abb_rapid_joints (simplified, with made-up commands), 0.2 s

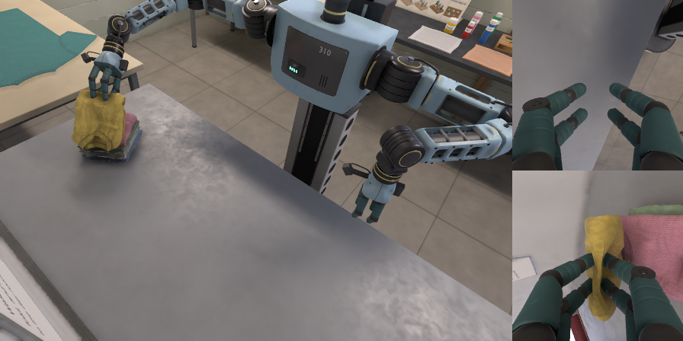R joints 70 95 -81 94 -41 37 -61, 531 -451 195, 72 43 -54, -47 -28 -84, 1, tips 19 -8 131, 19 9 133, -19 9 132, -19 -8 133. L joints 95 97 -95 137 -91 90 -125, 318 339 151, 0 0 -100, -97 -26 -1, 27, tips 19 22 131, 19 -21 131, -19 -21 131, -19 21 131. Torso joints 681. Base. Camera 886 377 787, -56 -38 -74, -63 77 9
T_ROB_R: MoveAbsJ [70.2,95.2,-81.4,94.1,-40.7,36.5,-60.7], v10, fine, tool0;
T_ROB_R: g_MoveTo 1.3;
T_ROB_R: Set_thumb [18.7,-8.4,131.3];
T_ROB_R: Set_index [18.6,9.1,132.8];
T_ROB_R: Set_middle [-18.6,9.1,132.3];
T_ROB_R: Set_ring [-18.6,-8.1,132.5];
T_ROB_L: MoveAbsJ [95.4,97.1,-95.2,136.9,-90.6,90.4,-125.3], v10, fine, tool0;
T_ROB_L: g_MoveTo 26.7;
T_ROB_L: Set_thumb [18.9,21.6,131.4];
T_ROB_L: Set_index [18.6,-21.3,130.8];
T_ROB_L: Set_middle [-18.6,-21.0,130.7];
T_ROB_L: Set_ring [-18.6,21.2,131.1];
Set_torso [681.5];
Set_base [0.0,0.0,0.0];

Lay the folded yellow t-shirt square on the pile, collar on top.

T_ROB_R: MoveAbsJ [69.6,96.5,-83.4,94.0,-36.6,35.9,-65.6], v80, fine, tool0;
T_ROB_R: g_MoveTo 0.0;
T_ROB_R: Set_thumb [18.6,31.6,96.5];
T_ROB_R: Set_index [18.6,-43.4,70.1];
T_ROB_R: Set_middle [-18.6,-43.3,71.5];
T_ROB_R: Set_ring [-18.6,44.0,70.8];
T_ROB_L: g_MoveTo 26.8;
T_ROB_L: Set_thumb [18.9,22.2,131.4];
T_ROB_L: Set_index [18.6,-21.8,130.9];
T_ROB_L: Set_middle [-18.6,-21.5,130.6];
T_ROB_L: Set_ring [-18.6,21.8,130.6];
